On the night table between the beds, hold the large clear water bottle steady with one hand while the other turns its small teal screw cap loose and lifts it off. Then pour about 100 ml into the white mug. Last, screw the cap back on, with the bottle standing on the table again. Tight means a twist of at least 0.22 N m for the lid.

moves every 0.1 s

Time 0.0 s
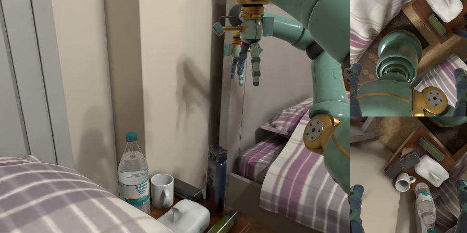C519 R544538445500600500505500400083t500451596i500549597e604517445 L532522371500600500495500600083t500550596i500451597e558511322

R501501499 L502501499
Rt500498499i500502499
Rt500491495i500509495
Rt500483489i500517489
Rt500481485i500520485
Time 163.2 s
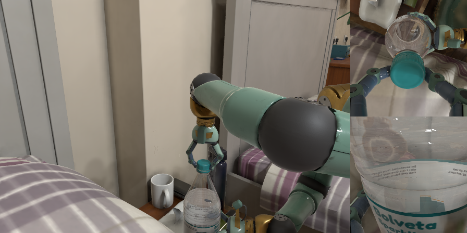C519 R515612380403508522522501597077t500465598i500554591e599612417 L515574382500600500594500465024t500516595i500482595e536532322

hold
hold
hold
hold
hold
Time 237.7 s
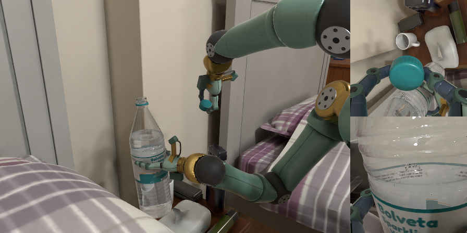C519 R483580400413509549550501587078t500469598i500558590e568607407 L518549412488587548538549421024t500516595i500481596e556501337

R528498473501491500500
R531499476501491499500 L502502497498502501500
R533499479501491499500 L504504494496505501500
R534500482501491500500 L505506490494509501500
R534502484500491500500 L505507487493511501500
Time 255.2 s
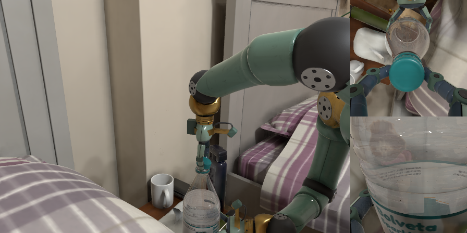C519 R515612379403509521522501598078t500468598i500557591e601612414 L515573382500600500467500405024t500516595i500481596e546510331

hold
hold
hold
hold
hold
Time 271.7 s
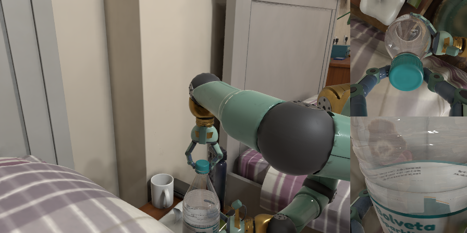C519 R515612379403509522522501598078t500468598i500556591e601612414 L515574382500600500598500478024t500516594i500481596e536533322

L501500499500504500500
L501500499500509500500
L501500499500511500500
L501500499500510500500e501496501
L501500499500510500500
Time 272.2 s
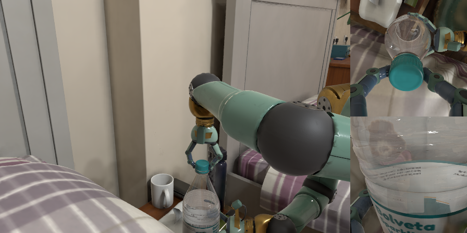C519 R515612379403509522522501598078t500468598i500556591e601612414 L515574382500600500594500466024t500516594i500481596e536533322

L501500499501510500500
L501500499501507500500
hold
hold
hold
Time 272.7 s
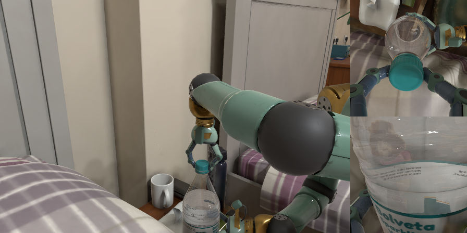C519 R515612379403509522522501597078t500468598i500556591e601612414 L515574382500600501591500458024t500516594i500481596e536533322

hold
hold
hold
hold
hold
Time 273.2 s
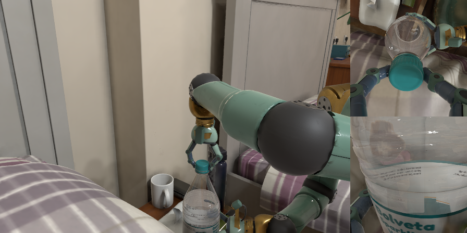C519 R515612379403509522523501597078t500468598i500556591e601612414 L515574382500600500591500458024t500516594i500481596e536533322

hold
hold
hold
hold
hold
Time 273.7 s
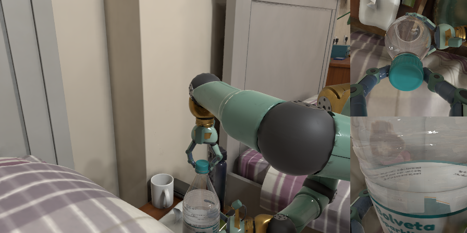C519 R515612379403509522523501597078t500468598i500556591e601612414 L515574382500600501591500458024t500516594i500481596e536533322

hold
hold
hold
hold
hold
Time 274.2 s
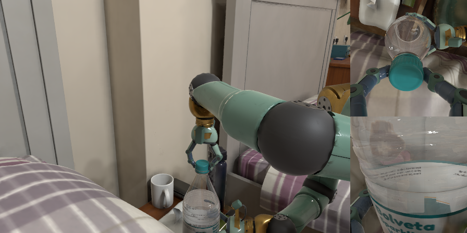C519 R515612379403509522523501597078t500468598i500556591e601612414 L515574382500600501591500458024t500516594i500481596e536533322

hold
hold
hold
hold
hold
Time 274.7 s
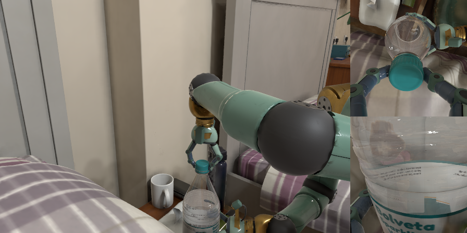C519 R515612379403509522523501597078t500468598i500556591e601612414 L515574382500600501591500458024t500516594i500481596e536533322

hold
hold
hold
hold
hold
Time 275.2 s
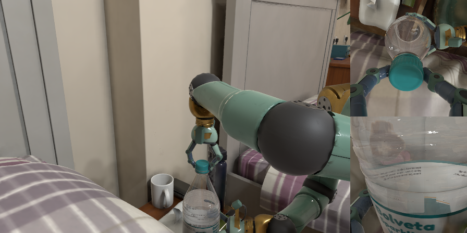C519 R515612379403509522523501597078t500468598i500556591e601612414 L515574382500600501591500458024t500516594i500481596e536533322

hold
hold
hold
hold
Lt500467476i500543454
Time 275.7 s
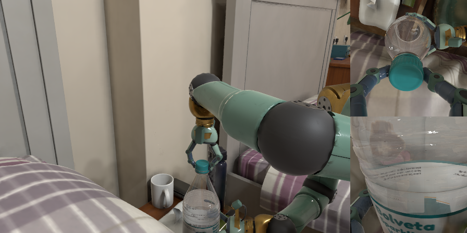C519 R515612379403509522523501597078t500468598i500556591e601612414 L515574382500600501591500458024t500516594i500481596e536533322

hold
hold
hold
hold
hold
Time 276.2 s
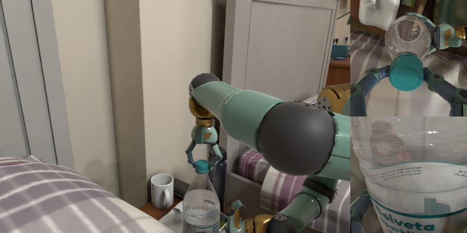C519 R515612379403509522523501597078t500468598i500556591e601612414 L515574382500600500591500458024t500516594i500481595e535533322

hold
hold
hold
hold
hold
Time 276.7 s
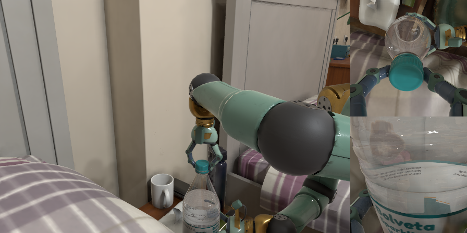C519 R515612379403509522523501597078t500468598i500556591e601612414 L515574382500600500591500458024t500516594i500481595e535533322

hold
hold
hold
Lt500470481i500542462
Lt500486495i500526489
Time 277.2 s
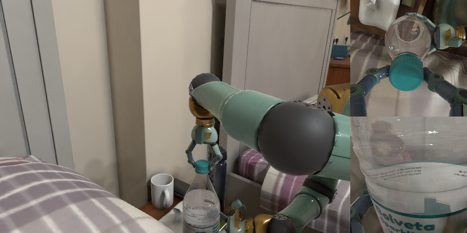C519 R515612379403509522523501597078t500468598i500556591e601612414 L515574382500600500591500458024t500516594i500481595e535533322

Lt500501500i500500501
Lt500502500i500497500
Lt500504500i500495500
Lt500511501i500490500
Lt500512501i500490500
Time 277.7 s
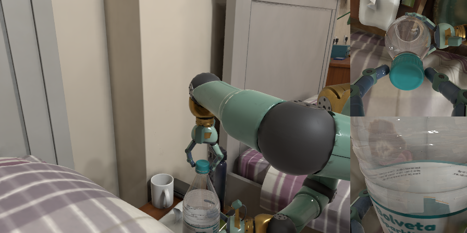C519 R515612379403509522522501598078t500468598i500556591e601612414 L515574382500600500590500457036t500522595i500475596e536533322

Li500494501
Li500498500
L501501499
hold
L501496499i500499500
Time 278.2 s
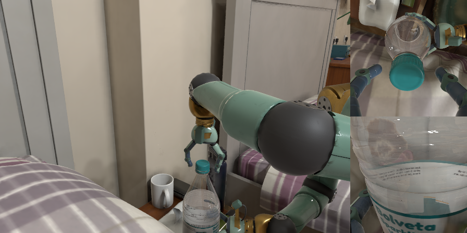C519 R515612379403509522522501598078t500468598i500556591e601612414 L515574382500600500590500457051t500531596i500470596e536533322

L502490499t500501500i500498500
L505485495
L509482490t500502500
L514482486
L518484482t500502500i500498500
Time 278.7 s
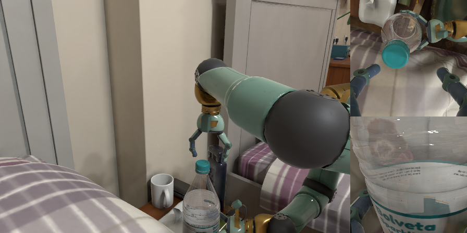C519 R515612379403509521522501598078t500468598i500556591e601612414 L518566378500600501590500457054t500533596i500468596e536528317

R500498499 L520486479
R500494499 L522485478i500498500
R500487500 L524484477t500501500
R501480500 L525484475t500502500i500498500
R501478499 L527483473e510486475
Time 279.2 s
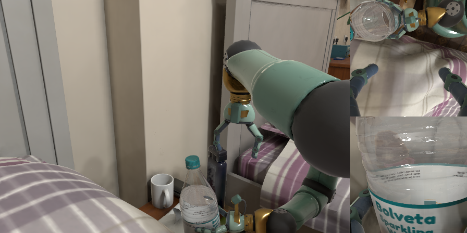C519 R515607379403509521521500598078t500467598i500556591e601612414 L530557366500600501590501457058t500535596i500466597e539523304

R501477499 L528482473i500498500e512485475
R501476499 L524485476
R500475500 L518489481
R500473500 L511494489
R501472499
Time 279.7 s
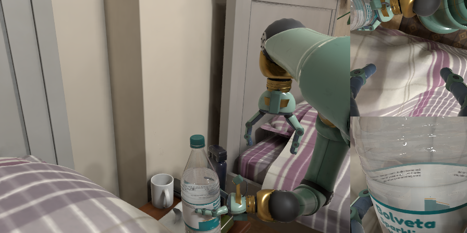C519 R514594379403509521522500598078t500467598i500556591e598613412 L541549355500600501590500457061t500536596i500464597e544519293

R497471501501501500500
R491470504501503500500
R483475507501505500500
R476481510501507500500
R470488513501508500500
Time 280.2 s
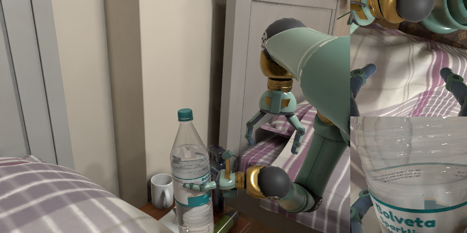C519 R507581383405509529529499596078t500467598i500556591e586613406 L541549355500600500590500457061t500536596i500464597e544519293

R468493515500509500500
R467496517500510501500
R467497518501510501500e470490497
R468498521501510500500e471489500
R470498524501510500500
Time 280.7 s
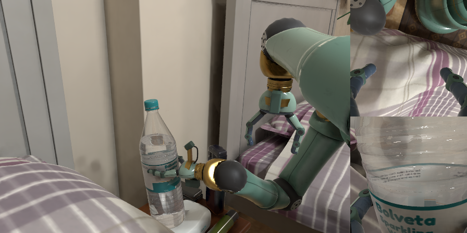C519 R488579393411508546546500589078t500467598i500556591e572608404 L541549355500600500590500457061t500536596i500464597e544518293

R473498527501509500500
R476498529500509500500
R479499531500509500500
R481499532501509500500
R482500532501509500500
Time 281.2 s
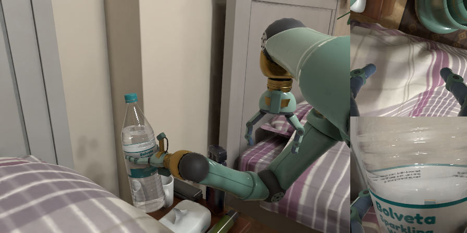C519 R474580411421508561561500579078t500467598i500556591e562603406 L541549355500600500590500457061t500536596i500464597e544518293

R482501531501508500500
R484507528501507499500
R486513525501507499500
R491521517500505500500
R496527508500502500500e497498503
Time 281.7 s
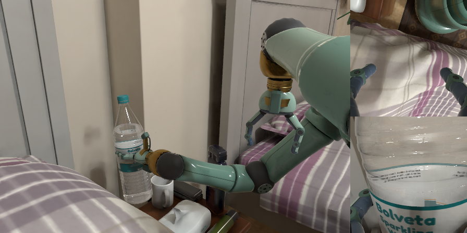C519 R465587426430508571571500571078t500467598i500556591e556599408 L541549355500600500590500457061t500536596i500464597e544518293

R499530502e500500502
R501528500e500500499
R502526498e500500498
R501524499
R501518499
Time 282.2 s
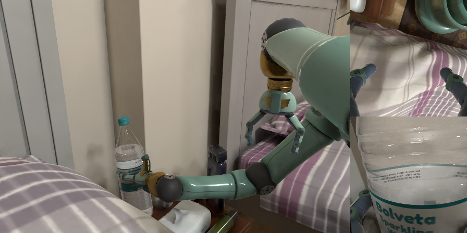C519 R465603426430508571571500570078t500467598i500556591e558600408 L541549355500600500590500457061t500536596i500464597e544518293

R501511499
R501505499
hold
hold
hold
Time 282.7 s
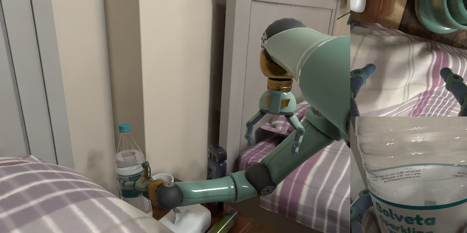C519 R465607426430508571571500570078t500467598i500556591e558600408 L541549355500600500590500457061t500536596i500464597e544518293

hold
hold
hold
hold
hold
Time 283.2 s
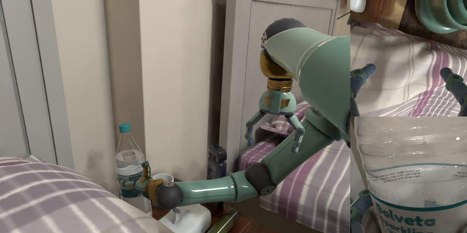C519 R465607426430509571571500570078t500467598i500556591e558600408 L541549355500600500590500457061t500536596i500464597e544518293

hold
hold
hold
hold
hold
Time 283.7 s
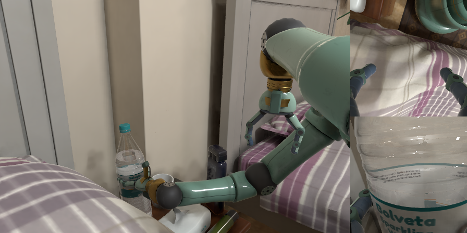C519 R465607426430509571571500570078t500467598i500556591e558600408 L541549355500600500590500457061t500536596i500464597e544518293

hold
hold
hold
hold
hold
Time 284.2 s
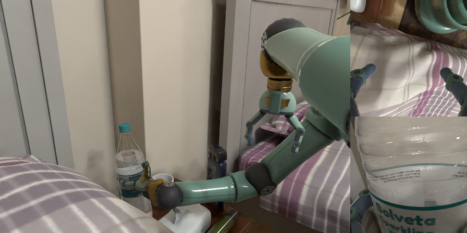C519 R465607426430509571571500570078t500467598i500556591e558600408 L541549355500600500590500457061t500536596i500464597e544518293

hold
hold
hold
hold
hold
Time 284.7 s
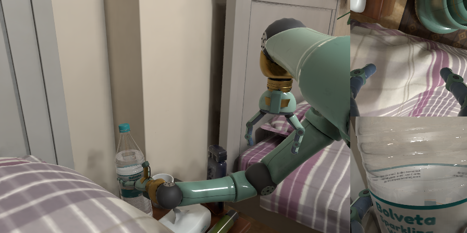C519 R465607426430509571571500570078t500467598i500556591e558600408 L541549355500600500590500457061t500536596i500464597e544518293

hold
hold
hold
hold
hold
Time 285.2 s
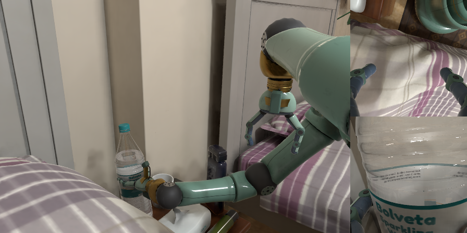C519 R465607426430509571571500570078t500467598i500556591e558600408 L541549355500600500590500457061t500536596i500464597e544518293

hold
hold
hold
hold
hold
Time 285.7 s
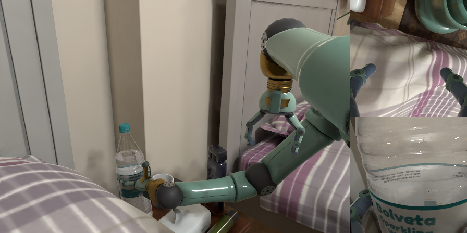C519 R465607426430509571571500570078t500467598i500556591e558600408 L541549355500600500590500457061t500536596i500464597e544518293

hold
hold
hold
hold
hold
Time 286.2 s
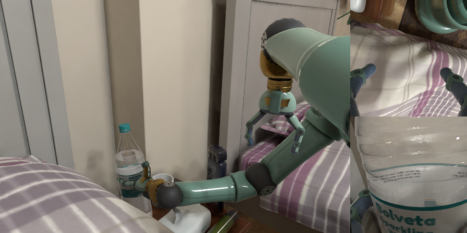C519 R465607426430509571571500570078t500467598i500556591e558600408 L541549355500600500590500457061t500536596i500464597e544518293

hold
hold
hold
hold
R501500499
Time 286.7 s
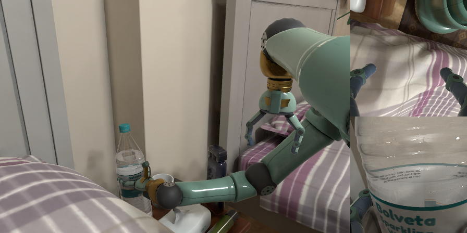C519 R465607426430509571571500570078t500467598i500556591e558600408 L541549355500600500590500457061t500536596i500464597e544518293

R501502499
R500503500
R500504500
R501503499
R501503499
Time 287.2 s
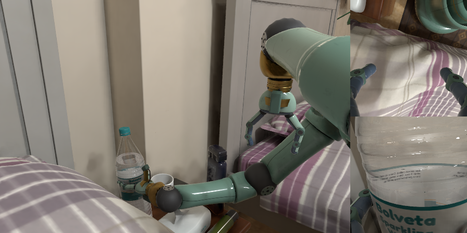C519 R465610426430509571571500570078t500467598i500556591e557600407 L541550355500600500590500457061t500536596i500464597e544518293

R501502499
R501501499
R502501499
R502501498
R504501497
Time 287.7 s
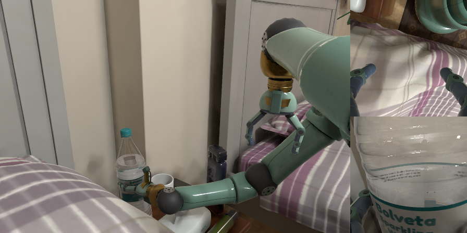C519 R465611426430508571571500570078t500467598i500556591e557600407 L541549355500600500590500457061t500536596i500464597e544518293

R506502496
R506502496
R506502496
R506502497
R505501497
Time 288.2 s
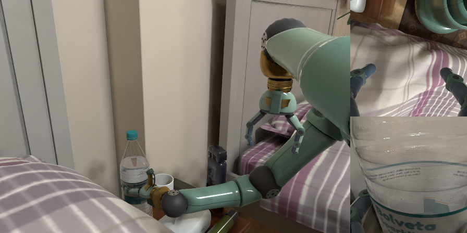C519 R468611424430508571571500570078t500467598i500556591e560602407 L541550355500600500590500457061t500536596i500464597e544519293

R503501498 L501500499
R502501498
hold
hold
hold
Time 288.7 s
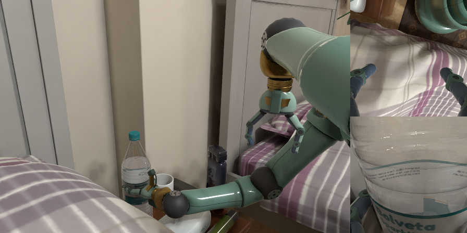C519 R469611423430508571571501570078t500467598i500556591e561602407 L541549355500600500590500457061t500536596i500464597e544519293

R501498499501500500500
hold
hold
hold
R501498499501500500500
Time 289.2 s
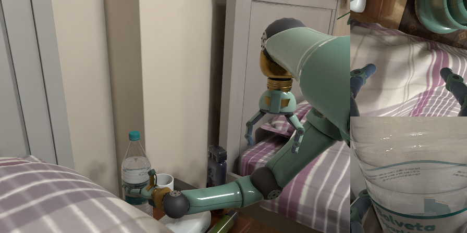C519 R469611423430508571571502570078t500467598i500556591e561602407 L541549355500600500590500457061t500536596i500464597e544518293

hold
hold
hold
R501498499501500500500
hold
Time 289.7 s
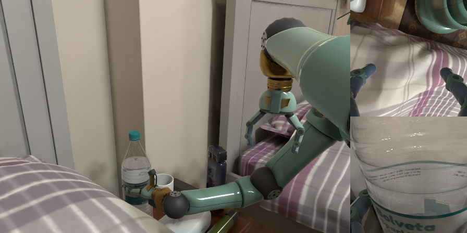C519 R469611423430507571571502570078t500467598i500556591e561602407 L541549355500600500590500457061t500536596i500464597e544518293

hold
hold
hold
R501500499500500500500t500523497i500467508
Rt500499500i500500501
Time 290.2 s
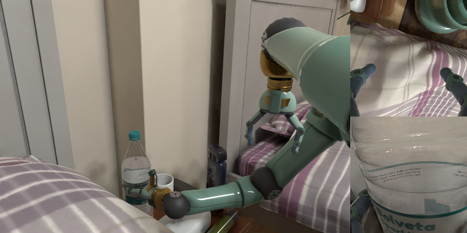C519 R469611424430506571571503570079t500467598i500556591e561602407 L541549355500600500590500457061t500536596i500464597e544518293

R500500499500500499500t500498500i500502499
R500500499t500496500i500503497
Rt500490500i500509494
Rt500467486i500514489
Rt500470485i500514488
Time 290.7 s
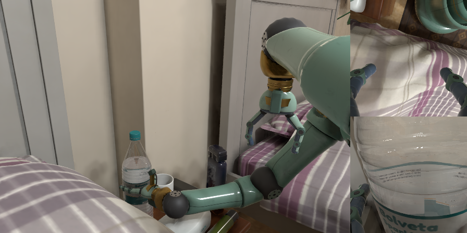C519 R469611423430507571571502570083t500451596i500568585e561602407 L541549355500600500590500457061t500536596i500464597e544519293

Ri500506494
Rt500494494i500501499
Ri500498503
Rt500499499i500496504
hold
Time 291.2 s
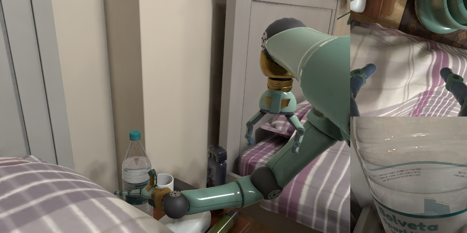C519 R469611423430507571571502570083t500431583i500571582e561602407 L541549355500600500590500457061t500536596i500464597e544519293

hold
hold
R503500498500500499500
R507498496500500498500
R511495494501500498500
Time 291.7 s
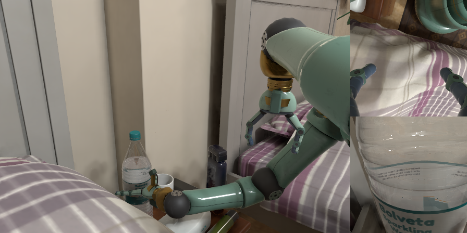C519 R470611423430508571571501570083t500431583i500569584e562603407 L541549355500600500590500457061t500536596i500464597e544519293

R515490491
R517486489
R518484488
R517483487
R517482486
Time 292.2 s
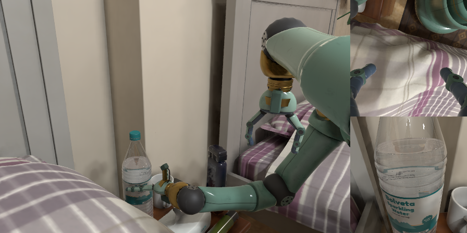C519 R479603417430508571571500570083t500431583i500569584e569607405 L541549355500600500590500457061t500536596i500464597e544519293

R517480485
R518479484
R519477482e504502493
R520475480500500500500e502501492
R519477482
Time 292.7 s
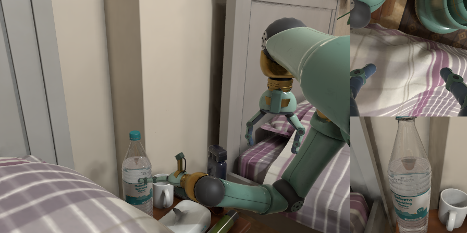C519 R489590408430509571571500570083t500431583i500569584e574609402 L541549355500600500590500457061t500536596i500464597e544519293

R515481485
R510488490
hold
hold
hold
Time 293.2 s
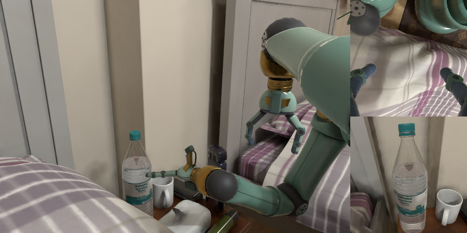C519 R494585404430509571571500570083t500431583i500569584e574610399 L541549355500600500590500457061t500536596i500464597e544519293

R501500499
hold
hold
hold
hold
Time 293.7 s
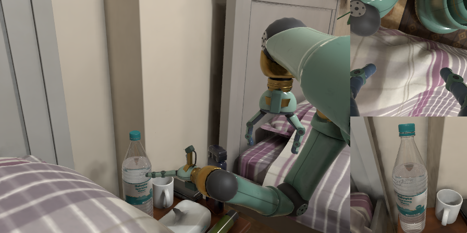C519 R494585403430508571571500570083t500431583i500569584e574610399 L541549355500600501590500457061t500536596i500464597e544519293

hold
hold
hold
hold
hold
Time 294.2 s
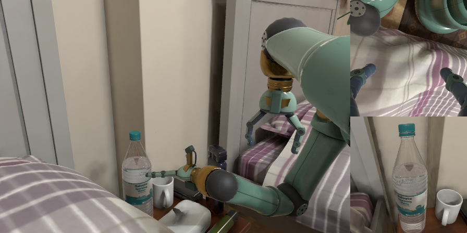C519 R494585403430508571571500570083t500431583i500569584e574610399 L541549355500600501590500457061t500536596i500464597e544519293

hold
hold
hold
hold
hold
